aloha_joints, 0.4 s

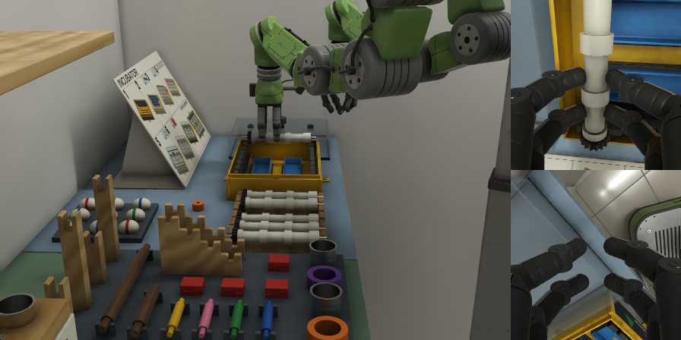R joints 32 -32 87 58 121 147 -77, 392 -391 962, 0 0 -100, -97 24 0, 14, tips 18 -15 147, 18 15 147, -18 15 146, -18 -15 146. L joints -40 20 48 34 43 -120 15, 497 -171 931, 4 -9 -100, -40 91 -10, 14, tips 19 15 146, 18 -15 146, -18 -15 146, -18 15 146. Torso joints 756. Base. Camera -149 1117 1363, 44 -83 -34, -88 -47 -2
[-0.704, 0.345, 0.838, 0.599, 0.754, -2.087, 0.258, 0.11, 0.019, 0.015, 0.146, 0.018, -0.015, 0.146, -0.018, -0.015, 0.146, -0.018, 0.015, 0.146, 0.552, -0.566, 1.521, 1.004, 2.104, 2.562, -1.345, 0.11, 0.018, -0.015, 0.147, 0.018, 0.015, 0.147, -0.018, 0.015, 0.146, -0.018, -0.015, 0.146, 0.756, 0.000, 0.000, 0.000]

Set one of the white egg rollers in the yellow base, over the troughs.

[-0.698, 0.343, 0.813, 0.607, 0.736, -2.054, 0.233, 0.00, 0.019, 0.005, 0.142, 0.018, -0.001, 0.140, -0.018, 0.000, 0.140, -0.018, 0.000, 0.140, 0.552, -0.564, 1.520, 1.002, 2.105, 2.562, -1.346, 0.11, 0.018, -0.015, 0.147, 0.018, 0.015, 0.147, -0.018, 0.015, 0.146, -0.018, -0.015, 0.146, 0.756, 0.000, 0.000, 0.000]
